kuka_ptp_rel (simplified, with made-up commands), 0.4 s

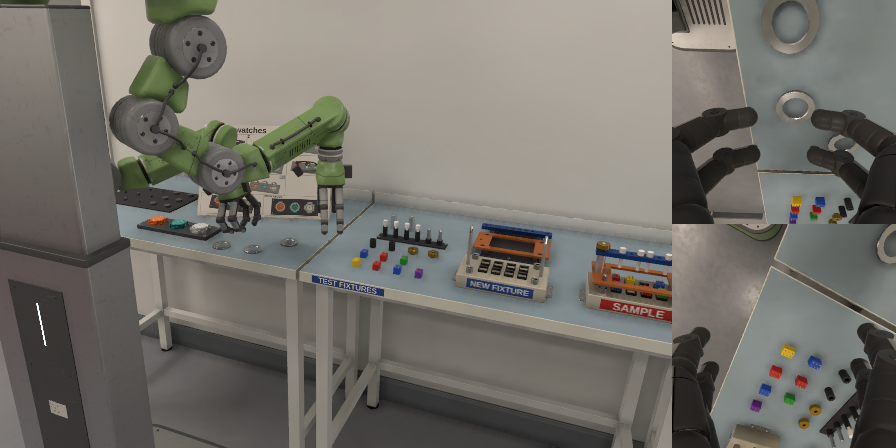R joints 30 -36 76 71 122 145 65, 372 -369 135, 0 0 -100, 89 46 0, 126, tips 18 -74 147, 18 74 147, -18 74 147, -18 -74 147. L joints -41 -3 25 87 148 125 0, 372 -119 62, -1 -24 -97, 100 0 -1, 41, tips 18 29 130, 18 -29 131, -18 -28 130, -18 29 130. Torso joints 764. Base. Camera -824 -872 612, 87 35 -36, 38 -92 1

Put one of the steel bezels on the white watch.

R: PTP_REL {A1 -0.64, A2 -0.35, A3 0.19, A4 0.33, A5 -0.36, A6 0.19, A7 0.41}
L: PTP_REL {A1 0.47, A2 -0.38, A3 0.09, A4 0.36, A5 0.21, A6 0.06, A7 -0.43}
L: GRIP(41.5)
SET_base({forward -17.8, left -53.6, turn_left 0.00})
